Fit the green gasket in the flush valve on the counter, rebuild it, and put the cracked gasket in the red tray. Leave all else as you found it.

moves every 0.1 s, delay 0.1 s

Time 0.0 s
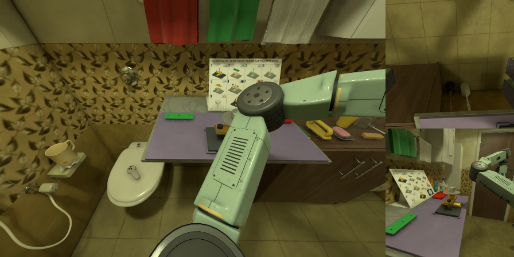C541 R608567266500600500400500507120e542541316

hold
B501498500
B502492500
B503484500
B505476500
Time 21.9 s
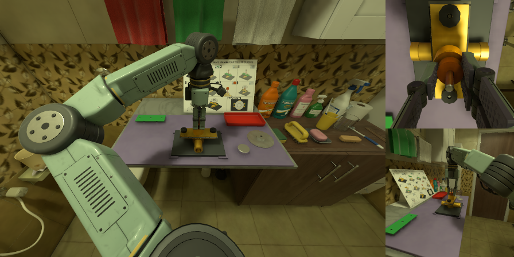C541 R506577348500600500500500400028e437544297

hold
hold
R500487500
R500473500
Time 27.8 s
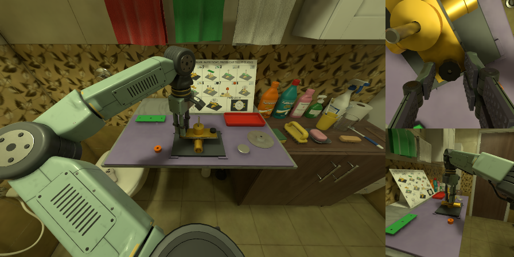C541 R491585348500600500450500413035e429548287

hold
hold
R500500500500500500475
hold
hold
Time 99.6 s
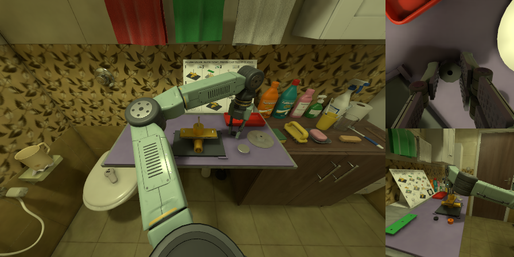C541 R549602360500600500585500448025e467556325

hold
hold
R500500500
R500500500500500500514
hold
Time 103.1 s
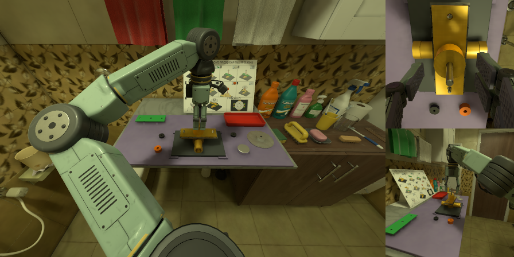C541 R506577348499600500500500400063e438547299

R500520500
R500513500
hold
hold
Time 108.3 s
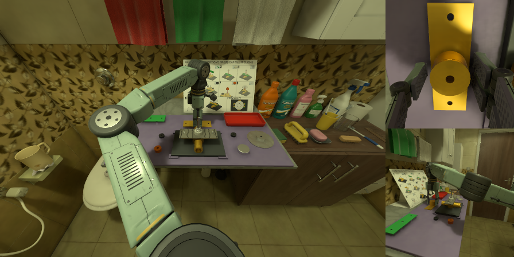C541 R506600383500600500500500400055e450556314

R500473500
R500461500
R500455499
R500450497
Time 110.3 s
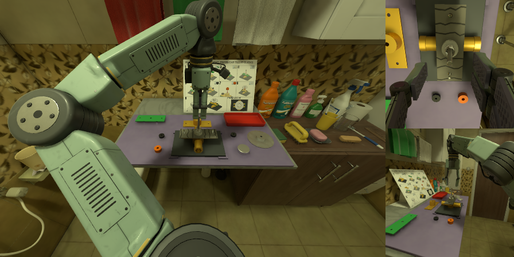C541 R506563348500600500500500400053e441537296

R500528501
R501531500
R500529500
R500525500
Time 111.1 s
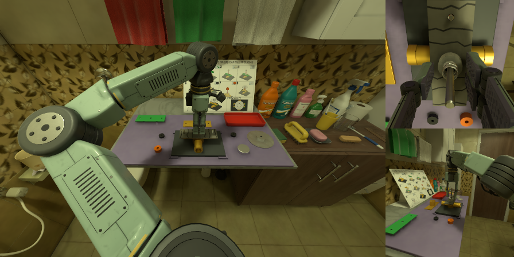C541 R506583348500600500500500400039e436546296

hold
R500500500500501500475
hold
hold
hold
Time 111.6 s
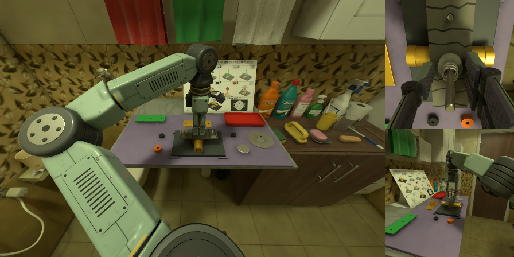C541 R506583348500600500500500400032e436546296

hold
hold
hold
hold
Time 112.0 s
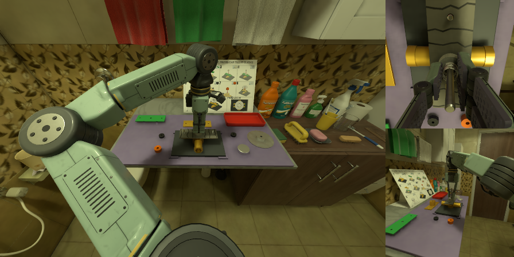C541 R506583348500600500500500400017e436546296

R500500500500500500496
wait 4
R500486500
R500472500
R500459499
R499453500
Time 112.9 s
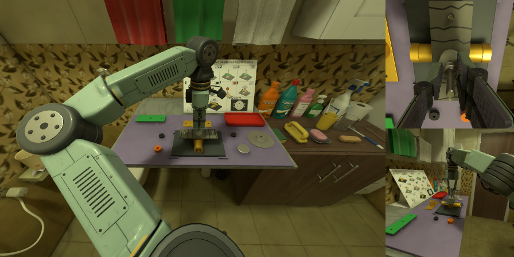C541 R506575348500600500499500400017e439541296

R498455500
R494464501499500500500
R483476503
R471488505
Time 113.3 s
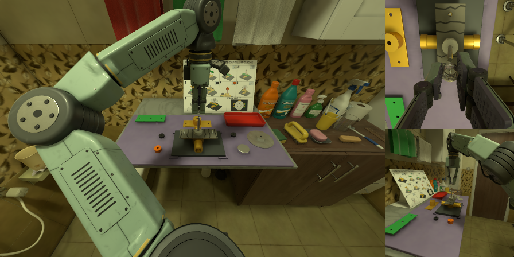C541 R504557349500600500500500400017e442535295

R459496507e486503484
R452500508e484501479
R449500509e485500478
R449500509e488499480
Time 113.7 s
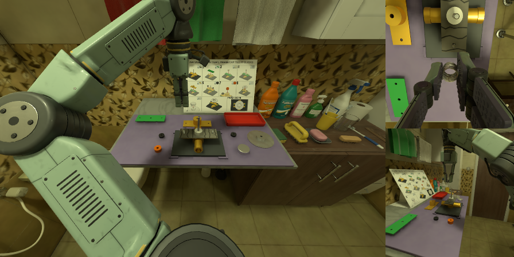C541 R485555352501600499500499400017e436536287

R449502508e489501482
R449505508e490503485
R450512508e489508488
R452520509
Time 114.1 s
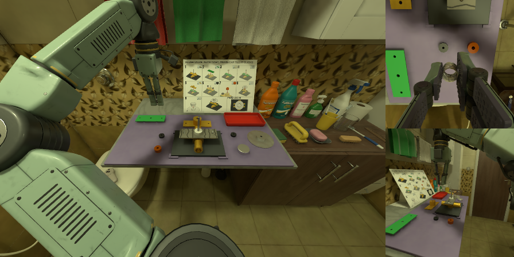C541 R463556355501600499500499400017e431537281

R460529507
R467538505
R477545504
R486549503e488513486
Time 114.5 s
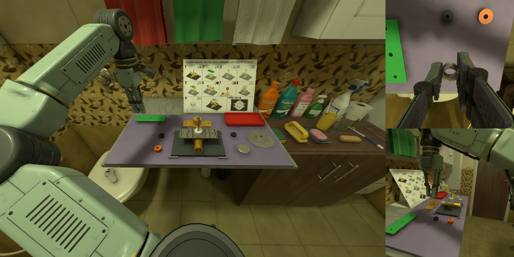C541 R446570358500600499500499400017e425547277

R494551501e490511486
R498550500e489519489
R499545500
R500534500
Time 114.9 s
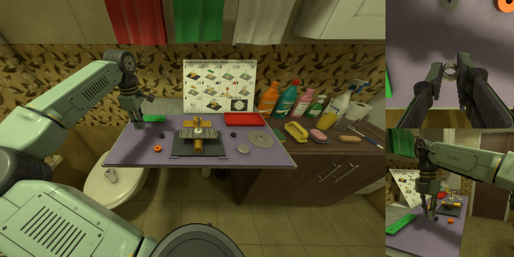C541 R443593358500600499500499400017e421554273

R501524500
R501514500
R500507500
hold
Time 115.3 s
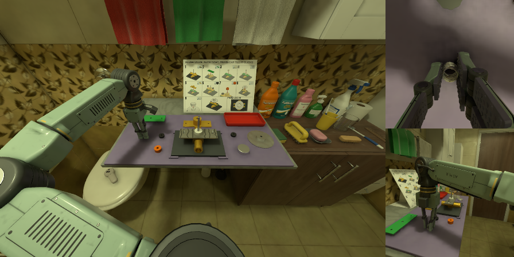C541 R444602358500600499500499400017e419557273

hold
R500500500500500500514
hold
hold
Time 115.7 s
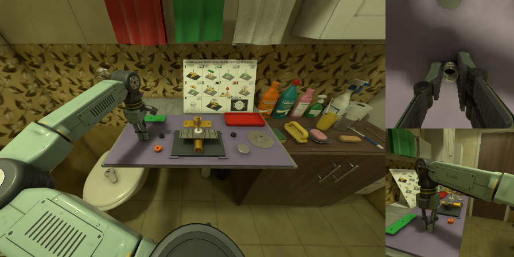C541 R444602358500600499500499400023e419558273

hold
R500500500
hold
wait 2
R500487500500500500521
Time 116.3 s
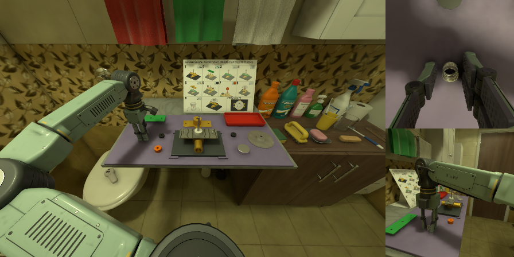C541 R444602358500600499500499400031e419558273

R500473500
R501460499
R503453499
R509451499
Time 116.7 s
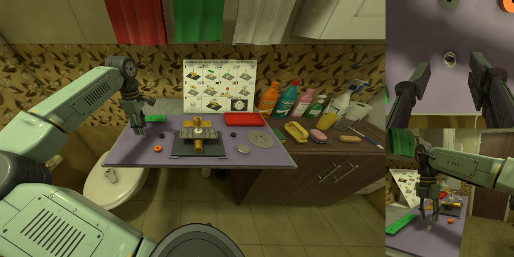C541 R444586358500600500500500400053e422550274

R516452498
R526457496501499500500
R535464494
R542474493500500500500
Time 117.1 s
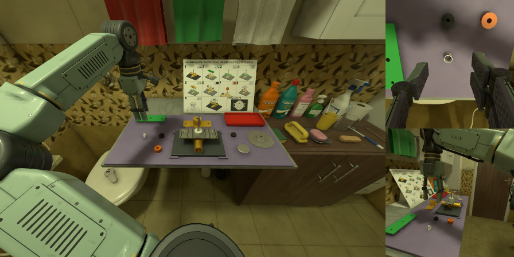C541 R455567356500600501500501400052e428540276

R547483492
R550492492e510495514
R551496492e509502519
R551499492
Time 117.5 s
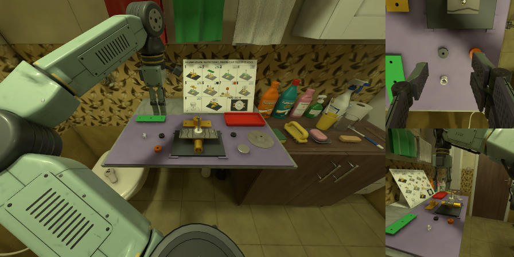C541 R476562353500600501500501400052e433536282

R551500491
R551500491
R549500492
R538500494
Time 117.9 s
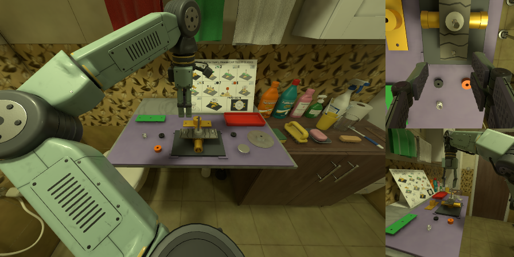C541 R499562349499600501500501400052e439533289

R526500496e510499513
R514500498e504504510
Re500503504
hold
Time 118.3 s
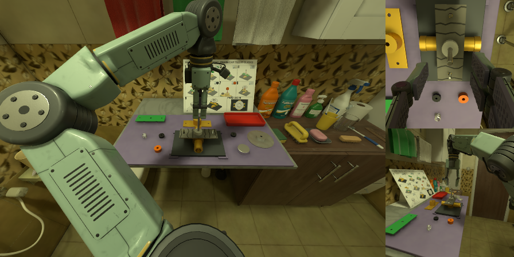C541 R506562348500600501500501400052e442533292

hold
R500513500
R500525500
R499532501
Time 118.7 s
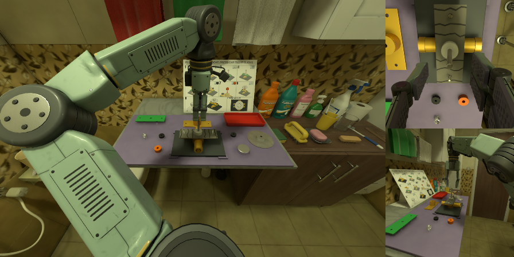C541 R506568348500600500500500400052e440535293

R500536500
R500534500
R500530500
R500522500
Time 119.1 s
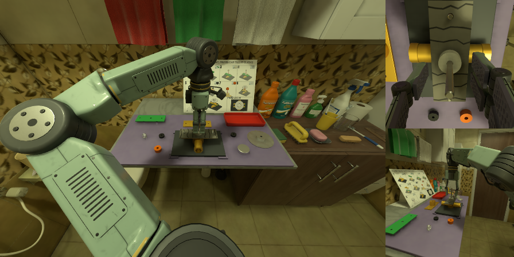C541 R506582348500600500500500400052e437542293

R500514499
R500506500
R500502500
R500500500
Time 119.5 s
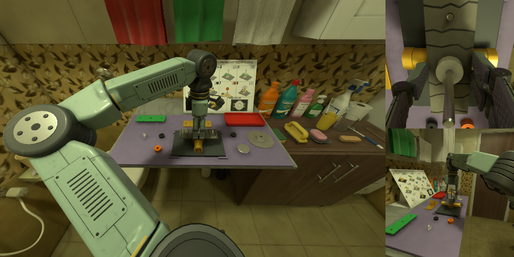C541 R506586348500600501500501400052e436543294

hold
R500499500499500500463
R500500500
hold
hold
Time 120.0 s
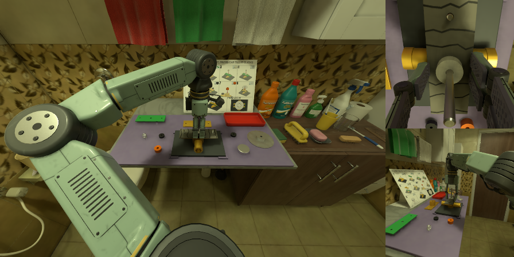C541 R506586348500600500500500400042e436543294

hold
hold
hold
hold
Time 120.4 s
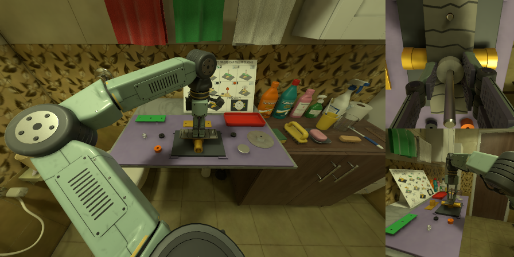C541 R506586348500600500500500400030e436543294

hold
hold
R500487500
R500472500
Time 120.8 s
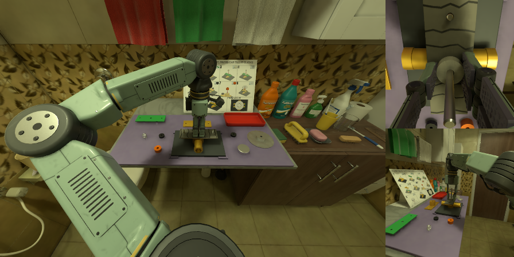C541 R506586348500600500500500400030e436543294

R500460500
R500452500
R500451500
R498455502
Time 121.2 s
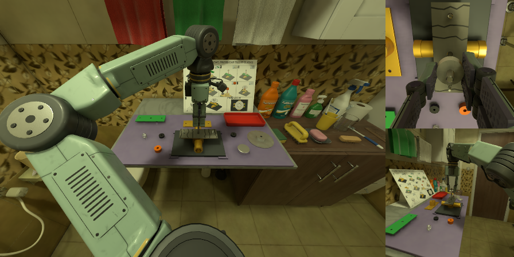C541 R506567348500600500500500400030e441534293

R493468508
R487481515
R478492525
R469498534e503503506
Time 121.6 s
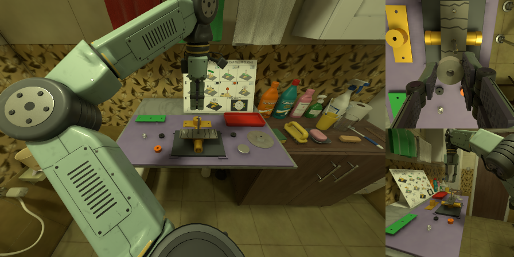C541 R502555353500600499500499400030e445532295

R465502538501500500500
R465505538
R466512538
R468520536
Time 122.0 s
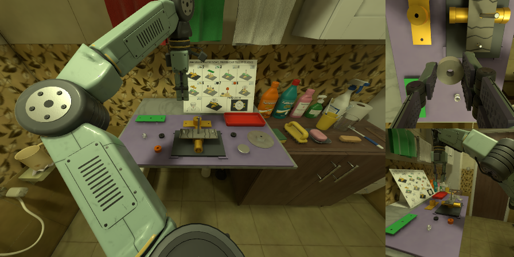C541 R487556369501600499500499400030e446535300

R473531530
R479540524
R486547516
R492551509
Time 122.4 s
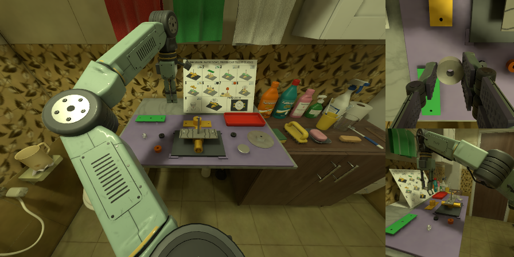C541 R476570381501600499500499400030e444544303

R497552503
R499550500
R500544500
R500535500
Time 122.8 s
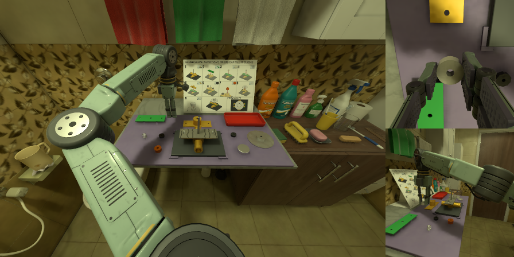C541 R475593382500600500500500400030e437554302

R500524500
R500515500
R500507500
R500502500
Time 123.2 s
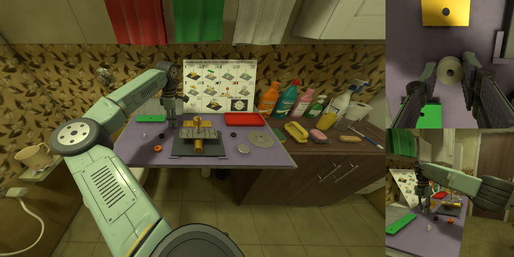C541 R475602382500600500500500400030e436558302

hold
hold
R500500500500500500514
hold
hold
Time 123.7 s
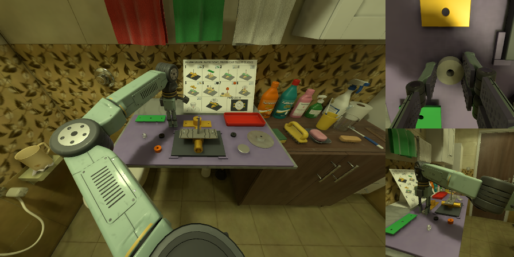C541 R475602382500600500500500400034e436558302

hold
hold
hold
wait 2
R500488500500500500532
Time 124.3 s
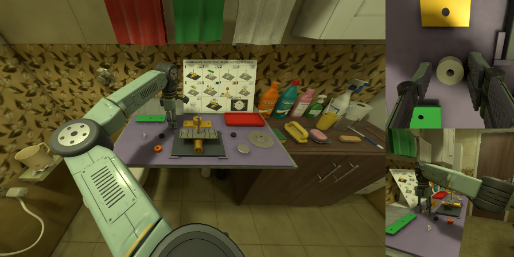C541 R475602382500600500500500400044e436558302

R500474500
R501462499
R501455499
R504453496
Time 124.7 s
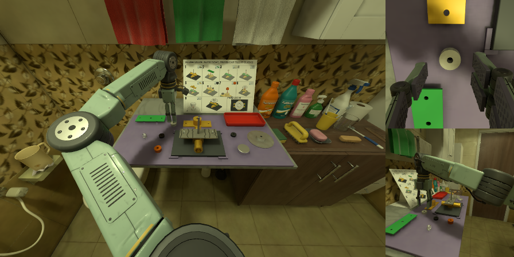C541 R475587382501600500500500400062e439551302

R507453492
R514456485
R519463479
R526471472
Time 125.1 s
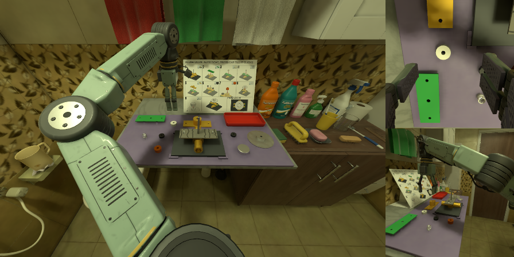C541 R481568376500600500500500400076e443541301

R530480467
R531490466
R532496464499500500500
R532500464
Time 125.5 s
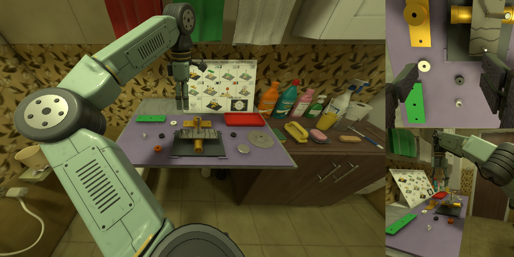C541 R494562361500600501500501400076e442536296

R531501466
R525501473
R518501481
R509500490
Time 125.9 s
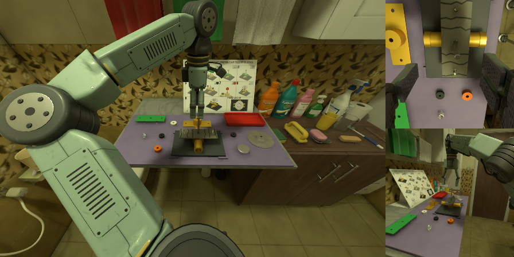C541 R505562349499600501500501400076e442534293

hold
hold
hold
R500514500
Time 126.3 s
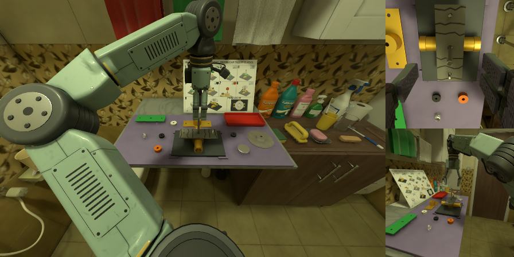C541 R506562348500600500500500400076e442534293

R500528500
R499536500e491512499
R500538500
R500536500
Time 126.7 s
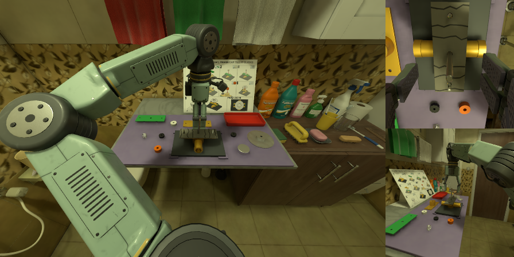C541 R506576348500600500500500400076e438539293

R500534500
R500525500
R500516500
R500507500
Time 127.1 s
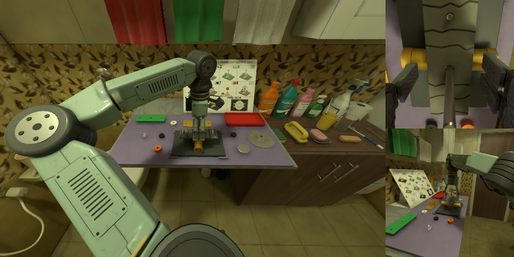C541 R506588348500600500500500400076e436544294

hold
hold
R500500500500500500463
hold
hold
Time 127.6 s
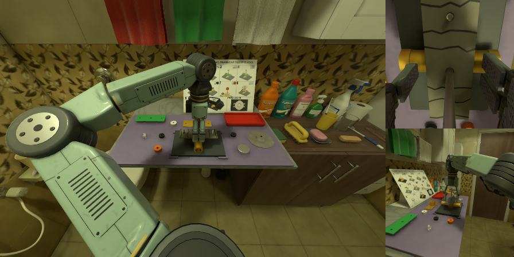C541 R506589348500600500500500400072e435544294

hold
hold
hold
hold
